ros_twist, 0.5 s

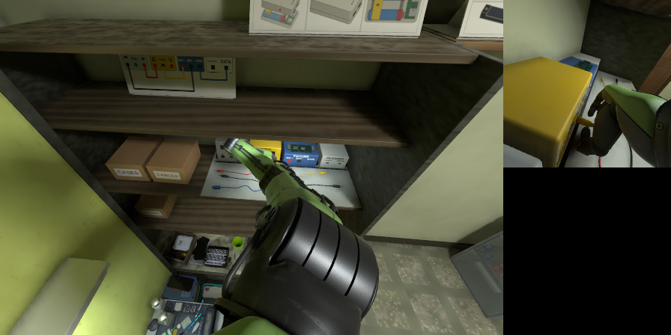R 334 -686 978, 3 -35 -94, -93 -35 10, 13, tips 17 26 106, 17 67 108, 7 43 72, -10 42 62. Base. Head -63 45. Camera 87 -73 1610, 32 -63 -71, -89 -46 0

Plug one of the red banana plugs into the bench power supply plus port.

twist: {linear: {x: -0.003, y: 0.024, z: 0.041}, angular: {x: 0.01, y: 0.10, z: 0.02}}
gripper: {position: 0.013}
thumb: {thumb_x: 0.000, thumb_y: 0.000, thumb_z: 0.000}
index: {index_x: 0.000, index_y: 0.000, index_z: 0.000}
middle: {middle_x: 0.000, middle_y: 0.001, middle_z: 0.002}
ring: {ring_x: 0.000, ring_y: -0.002, ring_z: 0.004}
cmd_vel: {linear: {x: 0.000, y: 0.000}, angular: {z: 0.000}}
head: {pan: 0.00, tilt: 0.00}
